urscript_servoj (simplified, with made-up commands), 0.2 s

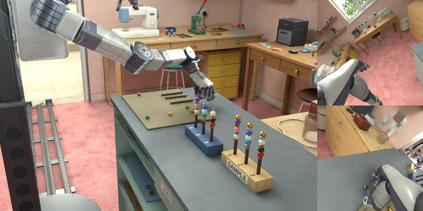R joints 58 1 -58 40 10 -86 97, 702 -141 21, 0 0 -100, 48 -88 0, 13, tips 17 28 107, 17 67 108, 6 44 75, -10 40 66, -21 39 59. L joints 79 74 -51 117 69 -96 52, 500 375 385, 0 0 -100, -96 -29 0, 96, tips 15 12 123, 21 -106 124, 4 -106 125, -13 -107 122, -28 -104 102. Torso joints 761. Base. Camera -22 -1452 591, 33 87 -37, 93 -36 0
right: servoj([1.0075, 0.0192, -1.0128, 0.7038, 0.1668, -1.5094, 1.6974])
right: rq_move(221)
right: set_thumb([0.017, 0.028, 0.107])
right: set_index([0.017, 0.067, 0.108])
right: set_middle([0.006, 0.044, 0.075])
right: set_ring([-0.010, 0.040, 0.066])
right: set_little([-0.021, 0.039, 0.059])
left: servoj([1.3863, 1.2841, -0.8948, 2.0431, 1.2028, -1.6761, 0.9146])
left: rq_move(0)
left: set_thumb([0.015, 0.012, 0.123])
left: set_index([0.021, -0.106, 0.124])
left: set_middle([0.004, -0.106, 0.125])
left: set_ring([-0.013, -0.107, 0.122])
left: set_little([-0.028, -0.104, 0.102])
set_torso([0.761])
set_base([0.000, 0.000, 0.0000])

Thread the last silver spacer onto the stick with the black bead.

right: servoj([1.0046, 0.0091, -1.0141, 0.6758, 0.1628, -1.4876, 1.7005])
right: rq_move(222)
right: set_thumb([0.017, 0.027, 0.106])
right: set_ring([-0.010, 0.040, 0.067])
set_base([0.000, 0.000, -0.0001])
